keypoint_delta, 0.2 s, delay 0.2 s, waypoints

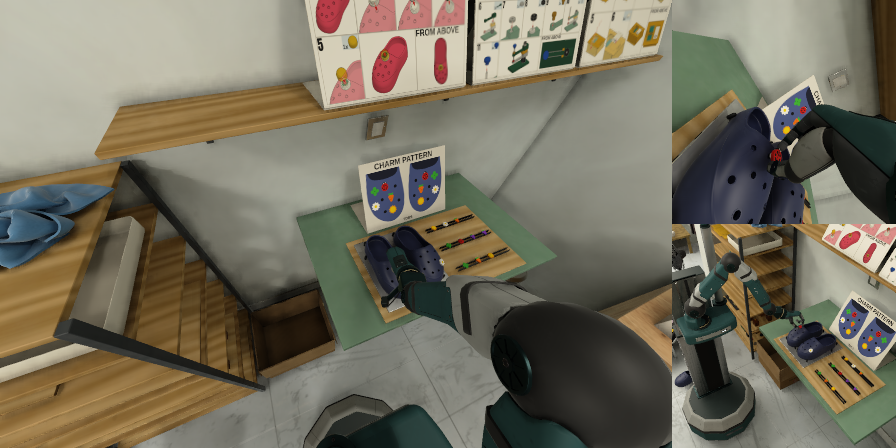R 205 667 389, 27 88 40, -28 -32 90, 11, tips 15 28 125, 15 64 125, 7 44 72. Base. Head 70 50. Camera 1618, 0 77 64, 100 0 0

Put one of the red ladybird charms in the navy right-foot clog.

R500507502496496509502504489t500504500i500497500m500500500 B499500500
